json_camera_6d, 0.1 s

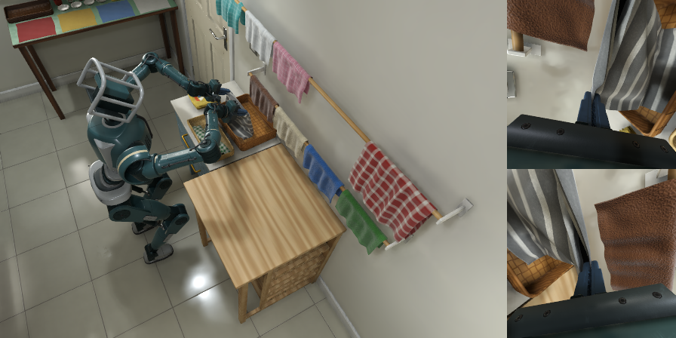R -46 -292 1797, 75 -7 66, 43 -71 -56, 3. L -142 -417 1879, 75 -9 65, -42 70 58, 4. Base. Camera 1510, 3 -59 -81
{"right": {"position": [-0.046, -0.292, 1.797], "rotation": [-0.508, -0.701, 0.501, 0.430, -0.710, -0.558], "gripper": 0.003}, "left": {"position": [-0.142, -0.417, 1.879], "rotation": [0.506, 0.710, -0.489, -0.423, 0.699, 0.577], "gripper": 0.004}, "base": [0.000, 0.000, 0.000]}

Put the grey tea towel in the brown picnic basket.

{"right": {"position": [-0.036, -0.292, 1.807], "rotation": [-0.507, -0.701, 0.501, 0.419, -0.709, -0.567], "gripper": 0.003}, "left": {"position": [-0.132, -0.417, 1.889], "rotation": [0.507, 0.710, -0.489, -0.417, 0.698, 0.582], "gripper": 0.005}, "base": [0.000, 0.000, 0.000]}
